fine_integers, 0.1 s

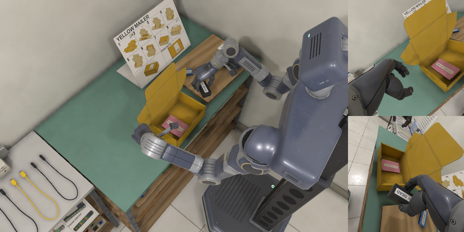R 461 -116 910, 1 0 -100, 56 83 0, 36, tips 15 20 124, 24 71 125, 6 72 125, -10 43 56, -22 42 51. L 473 267 963, 0 -21 -98, -96 26 -6, 36, tips 15 -21 124, 23 -72 125, 6 -72 125, -10 -40 66, -22 -40 59. Base. Camera 58 666 2039, 31 -43 -85, -81 -59 0
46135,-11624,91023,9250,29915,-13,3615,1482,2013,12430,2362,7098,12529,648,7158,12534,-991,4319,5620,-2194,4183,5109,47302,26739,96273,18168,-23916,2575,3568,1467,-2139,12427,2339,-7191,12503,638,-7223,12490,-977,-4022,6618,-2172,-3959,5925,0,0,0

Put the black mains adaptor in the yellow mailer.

46123,-7090,90765,5423,30973,-25,2088,1778,4906,11626,2200,5681,12142,587,5760,12039,-1000,4342,5605,-2160,4186,5117,47313,26734,96264,18169,-23919,2589,3567,1499,-2226,12446,2335,-7130,12501,634,-7162,12486,-977,-4022,6627,-2158,-3960,5933,-21,24,3
